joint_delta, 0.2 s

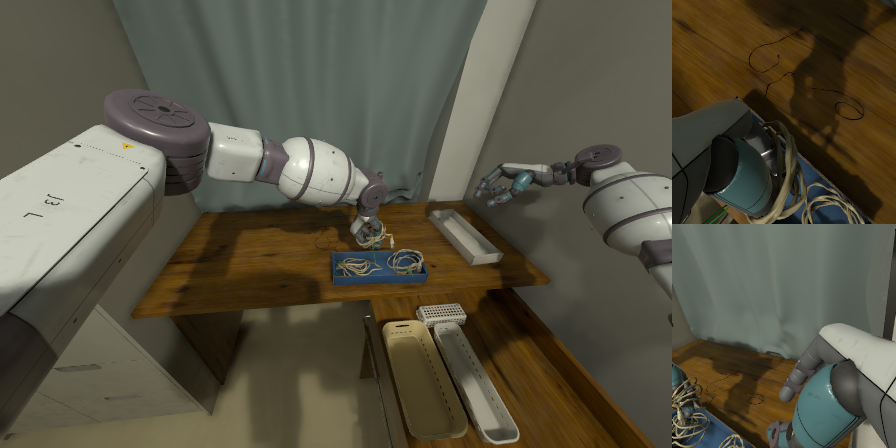R joints 75 52 -29 57 109 -80 -17, 811 -479 400, -13 66 -74, 92 36 16, 13, tips 22 34 153, 23 82 155, 9 54 92. L joints 119 9 -120 80 98 -56 144, 789 -151 240, 2 -65 -76, -33 -72 61, 0, tips 16 -59 150, 30 -59 153, 4 -66 155. Torso joints 519. Base. Head 0 36. Camera 174 0 749, 81 0 -58, 0 -100 0

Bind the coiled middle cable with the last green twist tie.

R499498499493500499496500t500500500i500501500m500499500 L472473513463474443502500t507485494i499512495m502510496 T501 B500500500
